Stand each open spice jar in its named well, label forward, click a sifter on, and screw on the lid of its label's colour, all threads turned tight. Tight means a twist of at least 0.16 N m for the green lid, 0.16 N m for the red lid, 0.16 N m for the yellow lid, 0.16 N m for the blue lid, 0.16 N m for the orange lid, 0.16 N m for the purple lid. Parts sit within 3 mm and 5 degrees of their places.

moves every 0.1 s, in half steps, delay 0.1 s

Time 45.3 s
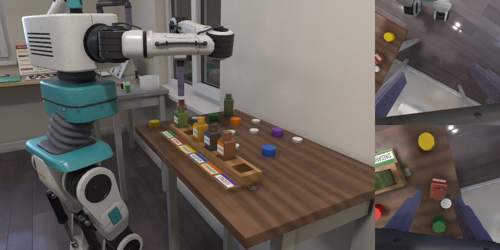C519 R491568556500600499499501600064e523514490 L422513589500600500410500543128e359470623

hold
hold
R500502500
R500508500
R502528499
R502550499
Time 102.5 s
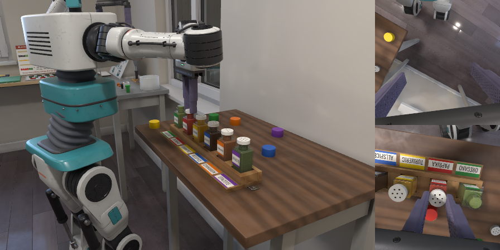C519 R500572502501600500457500590033e508511428 L421513589500600500410500543128e359469623

hold
R500530500
hold
R500528500
R500522500
R500514500
R500508500
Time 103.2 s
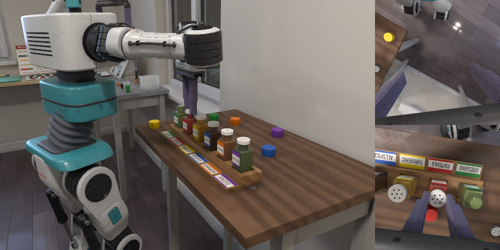C519 R500572502501600500457500590033e508511428 L421513589500600500410500543128e359469623

R500500500500500500521
hold
hold
hold
hold
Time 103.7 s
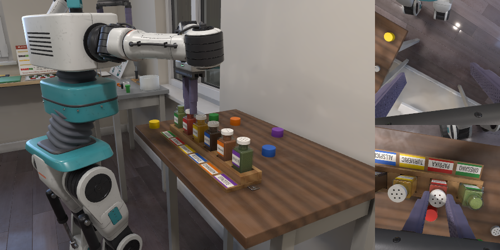C519 R500572502501600500457500590033e508512428 L422513589500600500410500543128e359469623

hold
hold
hold
R500488500
R501476502
R501474509
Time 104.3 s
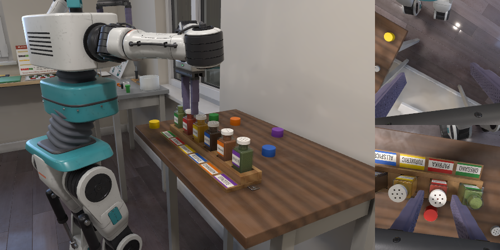C519 R500571502501600500457500590054e508511428 L422513589500600500410500543128e359469623

R501476521
R504486550
R507496579e553518592
R511504600
R513510611500500500500
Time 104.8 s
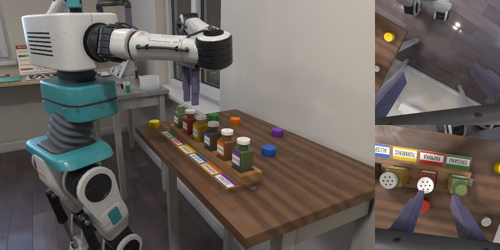C519 R500566513500600500457500590054e516514441 L422513589500600500410500543128e359469623

R510526613
R511540615
R511552615
R510560613
R511558605
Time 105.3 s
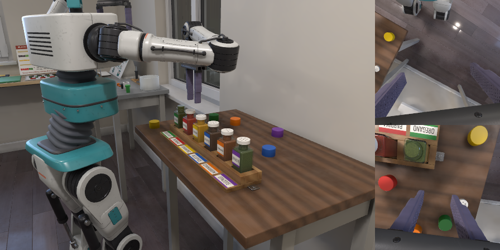C519 R504574545500600499457501590054e523522474 L422513589500600500410500543128e359469623

R510552592
R507536562
R505520533
R503508512
hold
